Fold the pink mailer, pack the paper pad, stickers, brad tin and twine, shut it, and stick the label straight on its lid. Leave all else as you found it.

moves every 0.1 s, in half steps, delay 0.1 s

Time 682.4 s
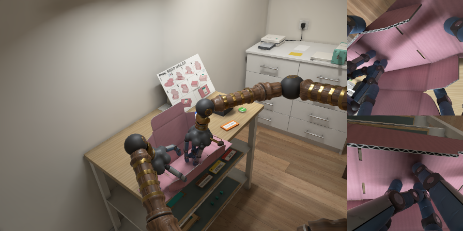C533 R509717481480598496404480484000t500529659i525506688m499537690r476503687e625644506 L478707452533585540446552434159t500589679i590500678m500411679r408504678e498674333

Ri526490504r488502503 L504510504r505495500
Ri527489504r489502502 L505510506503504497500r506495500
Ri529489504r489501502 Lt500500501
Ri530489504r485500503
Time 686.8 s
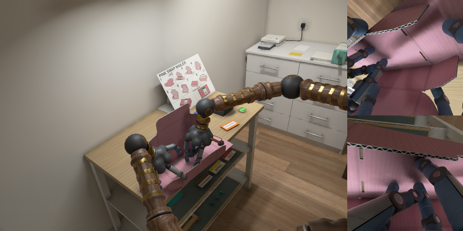C533 R509717481480598497404480482000t500529659i533504689m499537690r466504690e625643506 L478707453533586539446551433154t500587679i586500679m500413679r414500679e497673335

Ri516502503 L507506505509506498500
Ri518502502r496494501 L507510505509506495500
Ri519502502 L505510503507504496500i499501500r505497500
Ri518502502r494493501
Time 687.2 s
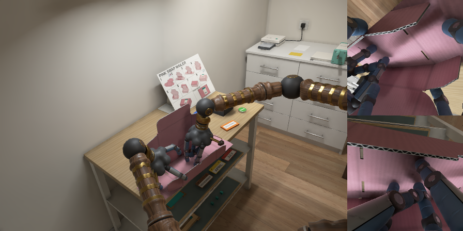C533 R509717481480598497404480482000t500529659i534506690m499537690r467504690e625643506 L478707454536583543446556437153t500586679i586500679m500413679r414498679e498675333

Ri517502502r495493501
Ri515501502r496493500 Lr504499500
Ri514499501r494493500 Lt500502500
R504508499i514498501 Lr503500500
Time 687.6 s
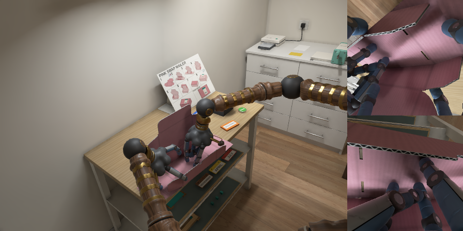C533 R509717481480598497404479483000t500529659i541509691m499537690r465504690e625643506 L478708454536583543446556437153t500585679i586500679m500413679r414498679e498675333

R507468502i511496501r499494499e497476503
R510424508i509495501r499495500e502456509 L504508504503502497500t500503501i499500501r503501500
R518396514i490498499r505503500e512448513 L505506503503498497500
R534406523500496500500i485499498r504505500e525452518 Lt500505501r502502500
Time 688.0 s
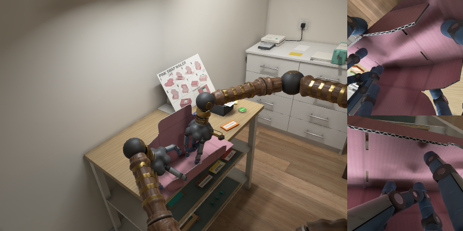C533 R511704483480598498403480483000t500529659i550505692m499537690r463498690e627636508 L478708454535583542447555436151t500584679i588501679m500413679r415498679e498675334

R548422538500492500500i485500498r505505500 L503508503504496496500t500505500i497499500
R556440544500484500500i489500498 L501508504504494496500t500505500r501502500
R559464544501472501500 L501508504503494497500t500506500
R556482544501466504500
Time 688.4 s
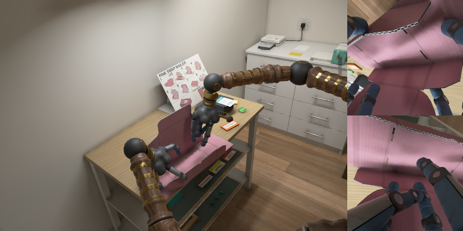C533 R522690492480598496407479470000t500529659i534505690m499537690r468503690e639630514 L478708455534583544449555435152t500585679i587501679m500413679r415500679e498676333

R554488543501464504500e557500519 Li497498500r500501500
R556490547501464501500 Lt500506499
R561496556503464500500 L503508500504498496500r499501500
R566504564501466499500r499500500 Lt500506499
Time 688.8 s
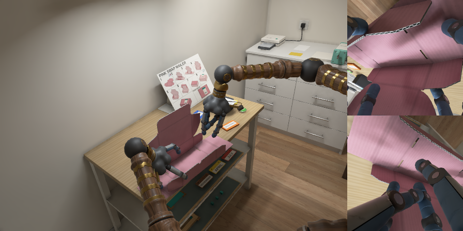C533 R534688502479597492419478446000t500529659i533505690m499537690r468503690e653631518 L478708455534583544449556434153t500586679i586500679m500413679r414500679e498676333

R568508570500468497500e551510508
R554508557500476497500r500500499e535500506 Lt500506500r500501501
R526504525 Lt500506500
Li498498500
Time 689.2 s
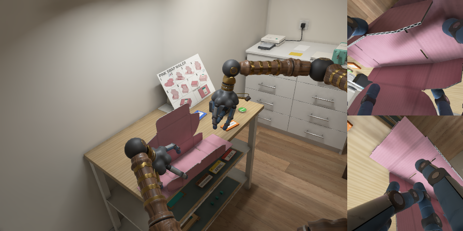C533 R545690513482598488429479433000t500529659i533505689m499537690r469503689e662632519 L478708455534583544449555434153t500586679i586500679m500413679r412501679e498676333

R499498499500500500500 Lr502500500
Rr499500501
Li499499501
R500498497t500495505i504500501m500502501r496500501 Lt500507500r502499500
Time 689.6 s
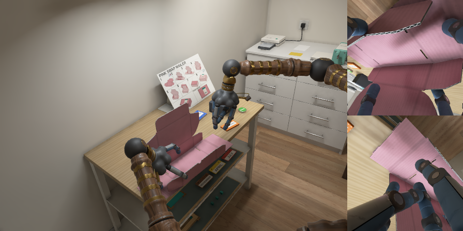C533 R545690513482598488429479433000t500529659i533505689m499537690r467503690e662632519 L478707455534583544449556434153t500586679i586500679m500413679r412501679e498676333

R500498497t500465522i523499502m500521501r477499501 Lr503499500
Rt500426531i551497499m501538499r457498500
Rt500394521i563496492m501560491r436497492
Rt500396499i556496488m501556488r442498488
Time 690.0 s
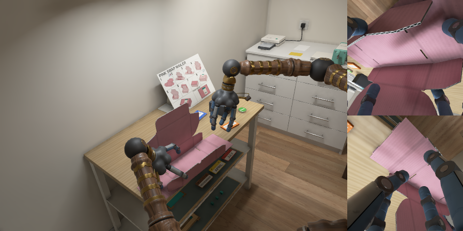C533 R545690513482598488429479433092t500459691i574502690m500571690r430501691e662631519 L478707455534583544449555434153t500586679i587499679m500413679r413500679e498676333

Ri535498488m500538488r461499488
Rt500468490i518499493 Li498500499
Rt500490496m500507497 L501510499
Lr503499500
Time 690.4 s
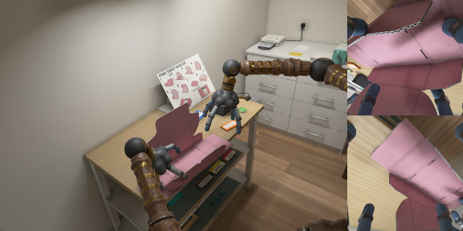C533 R545690513482598488429479433195t500392680i609500679m500609679r391500679e662631519 L478707455534583544449555434153t500586679i587500679m500413679r413500679e498676333

R493520498t500499499 Lt500507499
R482556498 L500510500503496497500
R473582494e469544490
R471586491e465542488 L500508500504496496500t500508499
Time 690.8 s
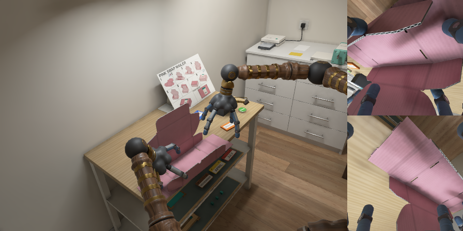C533 R542700513482598488429479433195t500391679i610500679m500610679r391500679e659637518 L478708455533584544450555433153t500586679i587500678m500413679r414500679e498676333

R470570484e465534488 L500508500504496496500i498500501
R465544470
R461520462
R461506462 Lt500507500i497499501r501501500
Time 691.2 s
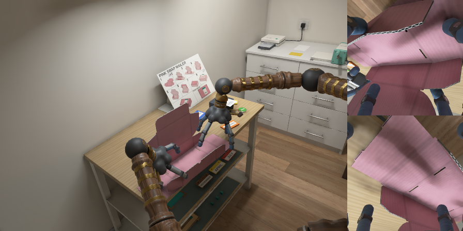C533 R534711508482598488429479433195t500391679i610500679m500610679r391500679e651643516 L478708455532583545451555433154t500587678i587500679m500413679r414499679e499676333

R470500473
R485498486
R497498497500500500500
Li497499500
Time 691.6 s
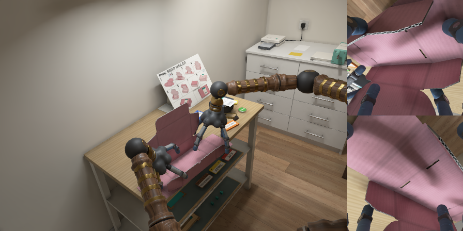C533 R530711504482598488429479433195t500391679i610500679m500610679r391500679e647643515 L478707455532583545451555433154t500586679i587500679m500413679r414500679e499676333

Rr499500500 Lr500501500
Rt500506500i494500500m500494500r506500500
Rt500512500i489500500m500488500r512500500 Li497499500
Rt500511500i489500500m500489500r512500500
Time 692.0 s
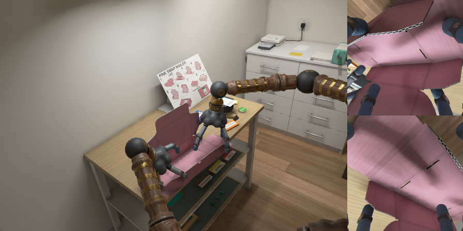C533 R530711504482598488429479433187t500397679i604500679m500604679r397500679e647643515 L478707455532583545451555433154t500587679i586500679m500413679r414500679e499676333

Rt500509500i489500500m500490500r512500500
Rt500505500i489500500m500489500r512500500
Rt500505500i489500500m500489500r512500500 Lr501500500
Rt500505500i489500500m500489500r512500500
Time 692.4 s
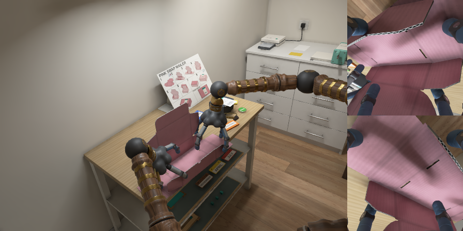C533 R530711504482598488429479433163t500407679i590500679m500590679r412500679e647643515 L478707455532583545451555433154t500586679i586500679m500413679r414500679e499676333

Rt500507500i489500500m500489500r512500500 Lr500499500
Rt500508500i489500500m500489500r512500500
Rt500508500i502500500m500489500r498500500
Rt500509500m500489500
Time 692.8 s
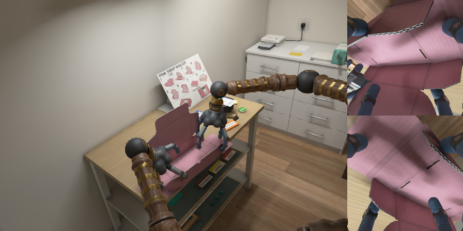C533 R530711504482598488429479433141t500416679i581500679m500577679r422500679e647643515 L478708455532583545451555433154t500586679i586500679m500413679r413500679e499676333

Rt500509500m500489500r495500500 Lt500508500i499500500
Rt500509500m500488500 Lr501500501
Rt500508500m500488500
Rt500507500m500488500
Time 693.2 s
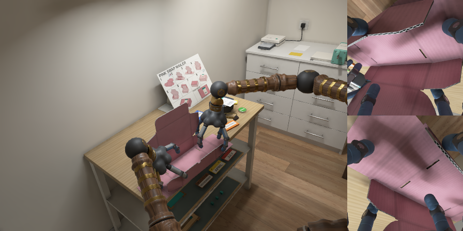C533 R530711504482598488429479433117t500427679i586500679m500564679r417500679e647643515 L478707455532583545451555433154t500586679i586500679m500413679r413500679e499676333

Rt500509500m500487500 Lr501501500
Rt500511500m500487500 Lt500508499
Rt500512500m500487500 Li499499500
Rt500512500m500487500
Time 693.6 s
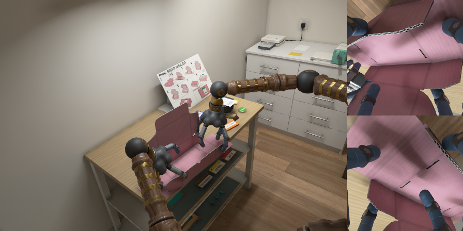C533 R530711504482598488429479433090t500439679i586500679m500549679r417500679e647643515 L478707455532583545451555433154t500587679i586500679m500413679r413500679e499676333

Rt500513500m500488500
Rt500513500m500493500 Li500499500
Rt500513500m500496500
Rt500506500m500498499r501500500 Lr501500499
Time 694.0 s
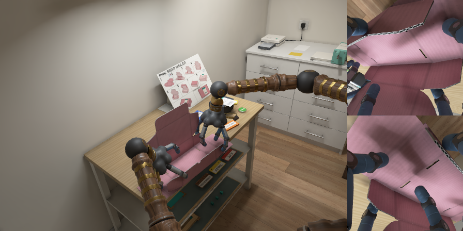C533 R530711504482598488429479433063t500455679i586500679m500538679r417500679e647643515 L478707455532583545451555433154t500587679i587500679m500413679r413500679e499676333

Rt500504497i488500500m500488495r512500500
Rt500511493i472500499m500475488r528500498
Rt500521489i457500495m500465481r543500494
Rt500520491i461500494m500471483r539500493 Lr501500500
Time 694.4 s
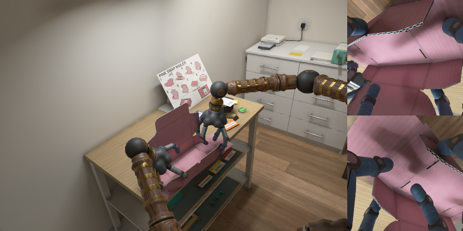C533 R530711504482598488429479433028t500468673i565500679m500516669r438500678e647643515 L478707455532583545451555433154t500587679i587500679m500413679r414500678e499676333

Rt500520493i466500490m500476488r534500490 Li499500501r500500501
Rt500515496i477500492m500484496r522500492
Rt500513498i485500494m500488499r515500494
Rt500511499i495500500m500491500r505500500 Lt500507499
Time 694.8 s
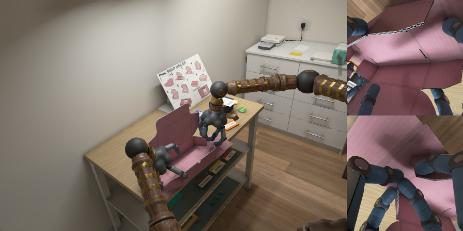C533 R530711504482598488429479433000t500483670i531500670m500497663r471500669e647643515 L478707455532583545451555433154t500587679i587500679m500413679r413500679e499676333

Rt500480509i505500510m500533514r491500512
Rt500478507i508501511r487501513 Li499501500
Rt500480505i509501510m500538512r487501511
Ri506501505r493501505
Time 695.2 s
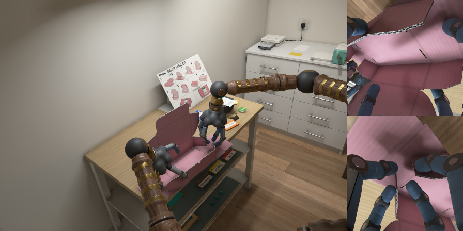C533 R530711504482598488429479433042t500464679i538499680m500526677r460499681e647643515 L478707455532583545451555433154t500587678i587500679m500413679r413500679e499676333

Rt500499500i503501503r497501502 Li498500499
Rr500501500
Ri498501499r503501499 Lt500506499r501500499
Ri497501498r504502498 Lt500506500
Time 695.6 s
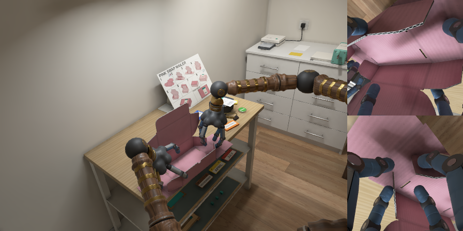C533 R530711504482598488429479433054t500463679i542500683m500537679r457499683e647643515 L478708455532583545451555433154t500587678i587500678m500413679r413500679e499676333

Ri496501497r505502497
Ri496501497r505501497 Lt500506500
Ri496501497r505501497 Lt500506500
Ri496501497
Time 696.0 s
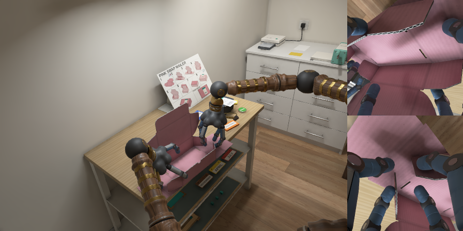C533 R530711504482598488429479433054t500463679i539500680m500537679r461501680e647643515 L478708455532583545451555433154t500586679i587500678m500413679r413500678e499676333

Rr503500498 Lr501500501
Rr503500498 Lt500506500
Li498500501
Rr502500499
R499500496498500507500
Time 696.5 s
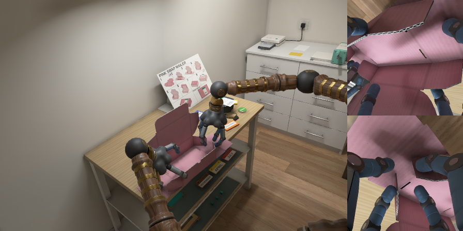C533 R530711504482598488429479433054t500463679i537500678m500537679r464500678e647643515 L478708455532583545451555433153t500586679i587500679m500413679r413500679e499676333

R495502488496500520500
R490502482496500528500e545538502 Lt500506500
R487500482496500531500r500501500e548544500
R483500478493500528500e533546495 Lt500505500
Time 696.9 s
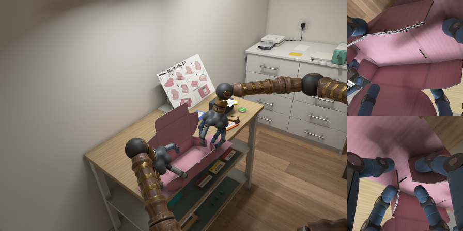C533 R527712501465593486434465433054t500463679i536500678m500537679r464499678e656650515 L478707455532583545451555433154t500586679i587500679m500413679r413500679e499676333

R476500473490498519500e512536492
R468500470489496512500i501501501r499502501
R465502470488496508500
R465500470487496506500i502502501 Lr502500500
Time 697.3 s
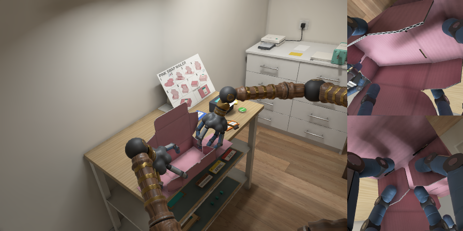C533 R520712496456587478440453435054t500463679i536498678m500537679r464499679e656656513 L478708455532583545451555433153t500586679i587500679m500413679r413500679e499676333

R466500471487496504500r499502501
R473502473490496501500 Li498500500
R487500485496498501500i502504501r498502501 Li496499500
R496500493 Li494498501r504500501
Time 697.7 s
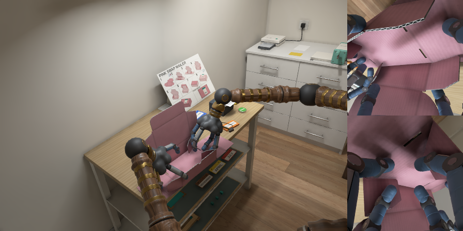C533 R515712491455584470443447437054t500463679i536499679m500537679r464500679e651659511 L477708455532583545451555433154t500586679i591502678m500413679r411500679e499676333

Ri503504501r497502500 Lt500502500i495498501m500502500
Rr497501500 Lt500497501i491498502m500507501r508500501
Lt500493501i486498502m500512501r513500501
Lt500492501i484498502m500513501r515500501
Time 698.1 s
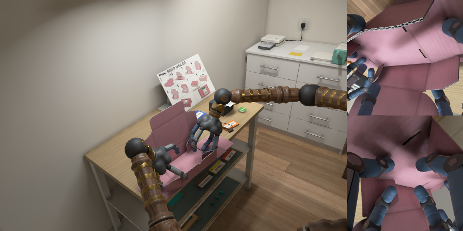C533 R515712491455584470443447437054t500463679i537500679m500537679r464501679e651659511 L477708455533583545451555433145t500583679i591501679m500419679r412500679e499676333

Lm500508500
Lt500500499i489499501m500501500r508500501
Rr497500501 Lt500503500i492499501m500495500r504500501
Lt500505500i495499501m500493500r501500500
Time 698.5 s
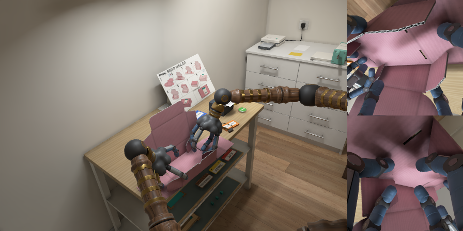C533 R515712491455584470443447437054t500463679i537501679m500537679r463501679e651659511 L478708455534582546451557434134t500578679i589502679m500425680r416500679e499677332

Ri503502500 Lt500506500i496498501m500493500r501500500
Li497498501r500500499
Lt500507499i497498500m500496499
Ri502501500r498500500 Li497498500r501500500
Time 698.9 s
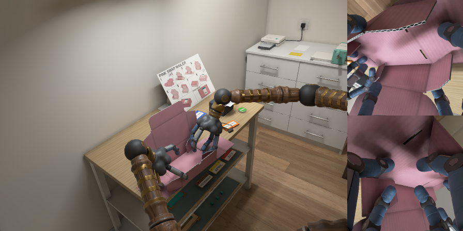C533 R515712491455584470443447437054t500463679i538501679m500537679r462500679e651659511 L478708455534582546451557434141t500579679i590502679m500418680r413501679e499677332

Lm500498499r501499500
Lm500498500
Li497498500
Ri501500500r499500500 Lt500507500
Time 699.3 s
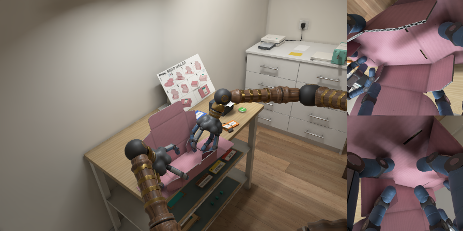C533 R515712491455584470443447437054t500463679i538501679m500537679r462500679e651659511 L478708455533582546451557433145t500580679i591502678m500416679r412501678e499677332

hold
Lr502499501
Ri500501500r499500500
R511498506504502499500
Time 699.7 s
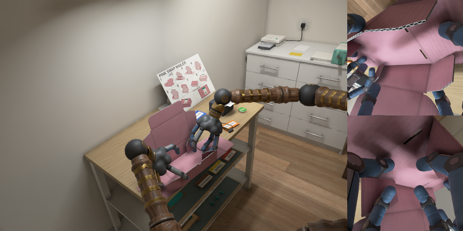C533 R515712491455584470443447437054t500463679i538500679m500537679r462500679e651659511 L478708455533582546451557433145t500580679i592502678m500415679r411501679e499677332

R533498519511506498500i500501501r500500501e523484511 Lr502499500
R547492528516508497500
R549484531517508495500 Lt500506500i496499501r503500500
R543474518514512495500i500499500r501500500
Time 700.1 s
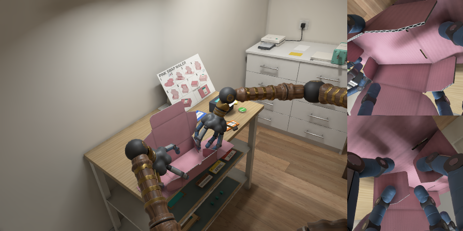C533 R523711497456588481438455435054t500463679i538501679m500537679r462500680e659655514 L478708455533583546451556433146t500580679i591501678m500415679r411500679e499677332

R535458503513518499500
R536454498510524499500t500494500i505499499m500506500r495500499e528466513
R542462502506530495500t500491500i508500499m500509500r492500499
R548472508505532490500i508500500
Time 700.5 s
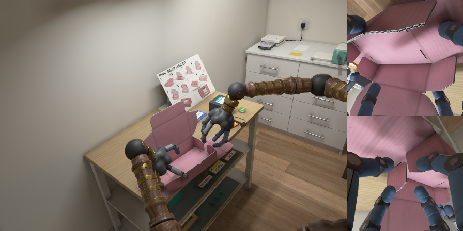C533 R532702498456589496427461444063t500458679i541500679m500541679r459500679e666648517 L478708455533582546451557433145t500580679i590501679m500415679r411500679e499677332

R549476510505532490500r495500500
R551484503507530496500
R554500492508530506500
R556512485509530513500
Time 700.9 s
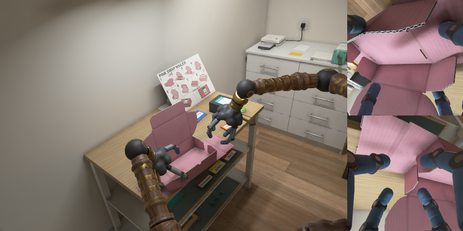C533 R543699499458590511415465462072t500454679i546500679m500546679r454500679e674646518 L478708455533582546451557433145t500580679i590501679m500415679r411500679e499677333

R556514482509530516500e551534491
R555514480511530515500
R552512480511528515500
R551514481509528516500
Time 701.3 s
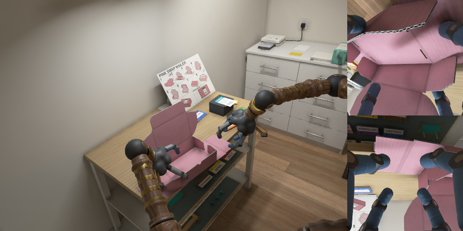C533 R555702496451583528413456478072t500454679i546500679m500546679r454500679e685655516 L478708455533583546451557433146t500580679i590501679m500415679r411500679e499677333

R551516481509530516500
R548522484515528516500
R542530487519522518500e527550476
R533538495523514520500
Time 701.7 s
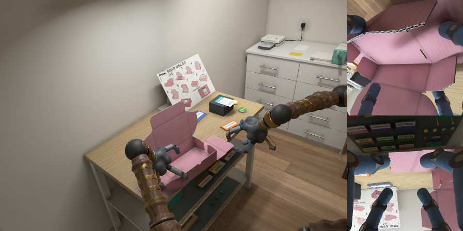C533 R565707494448572546417446490072t500454679i546500679m500546679r454500679e693667510 L478708455533583546451556433146t500580679i590501679m500415679r411500679e499677333

R524544500527508518500
R518548502530504519500
R517548504530502519500
R515548505529502520500
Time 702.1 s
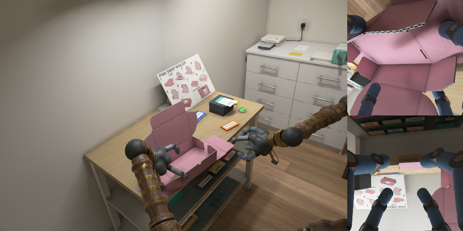C533 R569716495441552561425437481072t500454679i546500679m500546679r454500679e701677504 L478708455533583546451556433146t500580679i590501679m500415679r411500679e499677333

R514548506531502520500e521536473
R511550506531502520500
R504554507530500521500
R497560508527500524500
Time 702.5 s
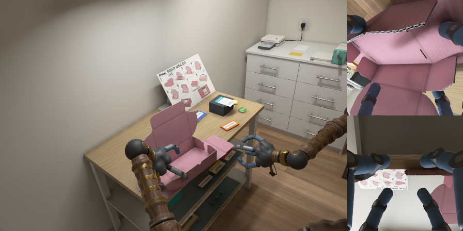C533 R571727497435528571435432467072t500454679i546500679m500546679r454500679e705686497 L478708455533583546451556433146t500580679i590501679m500415679r411500679e499677333

R491564511527500524500
R493550507520500517500
R496522501510500508500
R500502500
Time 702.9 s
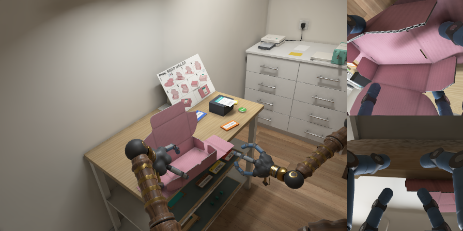C533 R569737499433508574444429457072t500454679i546500679m500546679r454500679e703694491 L478708455533583546451556433146t500580679i590501679m500415679r411500679e499677333

hold
hold
hold
R497488503 L497498503494506505500
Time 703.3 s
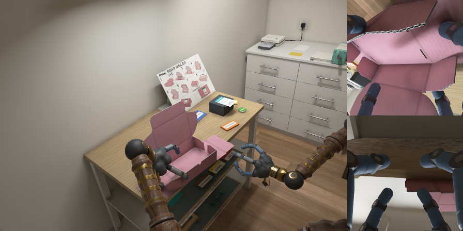C533 R569737499433509574444429457072t500454679i546500679m500546679r454500679e703694491 L478708455533583546451556433146t500580679i590501679m500415679r411500679e499677333

R493476504 L497492505487512509500
R493472507 L498492504490510507500
R493474507 Lt500501500i496500500m500498500
R491482511 L505498493501498501500t500501500
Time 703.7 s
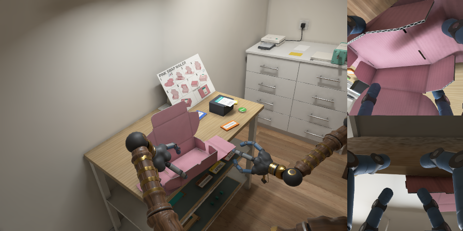C533 R567732501433509574443429457072t500454679i546500679m500546679r454500679e703692493 L477708456532587538445550433151t500586679i589500679m500415679r411500679e497672337

R489492518 L511498488501496501500i495500500r503500500
R489498523e491488514 L514500485
R492500524 L512498486500498500500r504499500
R490498522 L511498488500496500500e499504487
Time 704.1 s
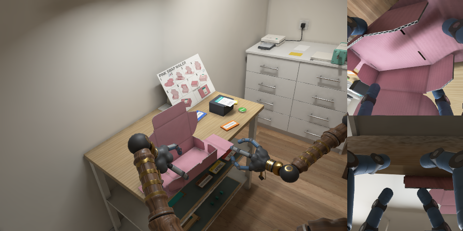C533 R565731505433509574443429457072t500454679i546500679m500546679r454500679e701690495 L479708454530587539446550432153t500586679i587500679m500414679r412501679e498674334

R490498522 L511498488i497500501e501504489
R495498512 L508498490e502502496
L504500496r503499501e501500501
hold
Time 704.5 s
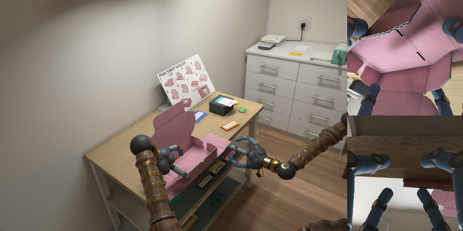C533 R564731508433509574444429457072t500454679i546500679m500546679r454500679e701689495 L481708452530587540447550431153t500586679i586500679m500414679r413500679e498675331

hold
Li498500500
Lr503500500
hold
L502496496
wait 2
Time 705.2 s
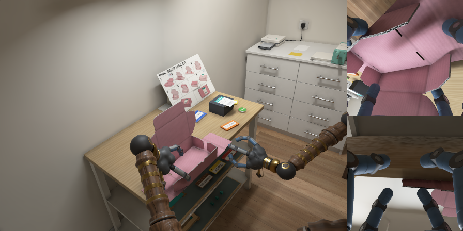C533 R564731508433509574443429457072t500454679i546500679m500546679r454500679e701689495 L481708452530587539447550431153t500586679i586500679m500414679r414500679e498675331

Li499500499
hold
Lt500499500i499500500m500501500r502500500
Lt500494500i492500501m500508500r508500500
Lt500488500i482500501m500517500r518500500
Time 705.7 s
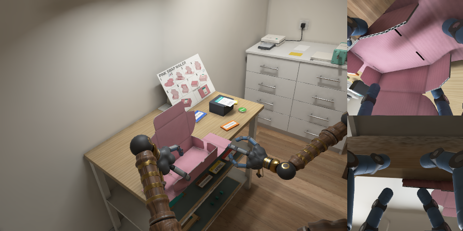C533 R564731508433509574443429457072t500454679i546500679m500546679r454500679e701689495 L481708452530587539447549431150t500585679i586500679m500415679r415500679e498675331

Lt500482500i473500500m500526499r527500499
Lt500503500i501500500m500496500r498500500
Li508500499r491500500
Lt500511500i516500499r483500500
